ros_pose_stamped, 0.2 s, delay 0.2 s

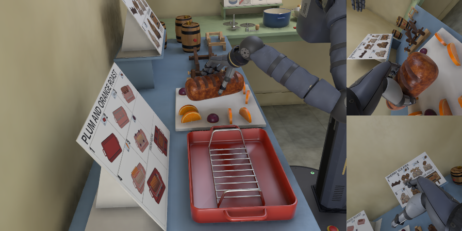R 481 -179 429, 42 84 -35, 90 -43 5, 96, tips 15 -12 123, 21 106 124, 4 106 125, -13 107 122, -28 104 102. L 439 201 116, 43 0 -90, -36 92 -17, 75, tips 18 -2 125, 21 -93 125, 4 -93 125, -13 -94 121, -28 -89 109. Base. Camera 412 1250 591, 15 -86 -50, -99 -14 -6
right_pose: {position: {x: 0.4813, y: -0.1787, z: 0.4292}, orientation: {x: -0.687, y: -0.450, z: -0.493, w: 0.286}}
right_gripper: {position: 0.0960}
right_thumb: {thumb_x: 0.0149, thumb_y: -0.0120, thumb_z: 0.1231}
right_index: {index_x: 0.0211, index_y: 0.1056, index_z: 0.1242}
right_middle: {middle_x: 0.0039, middle_y: 0.1063, middle_z: 0.1253}
right_ring: {ring_x: -0.0125, ring_y: 0.1067, ring_z: 0.1216}
right_little: {little_x: -0.0281, little_y: 0.1044, little_z: 0.1022}
left_pose: {position: {x: 0.4393, y: 0.2006, z: 0.1163}, orientation: {x: -0.198, y: 0.955, z: -0.046, w: 0.218}}
left_gripper: {position: 0.0754}
left_thumb: {thumb_x: 0.0185, thumb_y: -0.0023, thumb_z: 0.1246}
left_index: {index_x: 0.0207, index_y: -0.0927, index_z: 0.1254}
left_middle: {middle_x: 0.0040, middle_y: -0.0926, middle_z: 0.1253}
left_ring: {ring_x: -0.0129, ring_y: -0.0936, ring_z: 0.1214}
left_little: {little_x: -0.0278, little_y: -0.0887, little_z: 0.1094}
base: {forward: 0.0000, left: 0.0000, turn_left: 0.000}

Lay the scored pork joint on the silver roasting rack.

right_pose: {position: {x: 0.4802, y: -0.1790, z: 0.4295}, orientation: {x: -0.687, y: -0.450, z: -0.493, w: 0.286}}
left_pose: {position: {x: 0.4265, y: 0.2710, z: 0.1300}, orientation: {x: -0.333, y: 0.916, z: -0.013, w: 0.221}}
left_gripper: {position: 0.0609}
left_thumb: {thumb_x: 0.0150, thumb_y: -0.0403, thumb_z: 0.1196}
left_index: {index_x: 0.0209, index_y: -0.0742, index_z: 0.1254}
left_middle: {middle_x: 0.0041, middle_y: -0.0818, middle_z: 0.1240}
left_ring: {ring_x: -0.0122, ring_y: -0.0869, ring_z: 0.1214}
left_little: {little_x: -0.0278, little_y: -0.0889, little_z: 0.1097}
base: {forward: -0.0001, left: 0.0000, turn_left: 0.000}
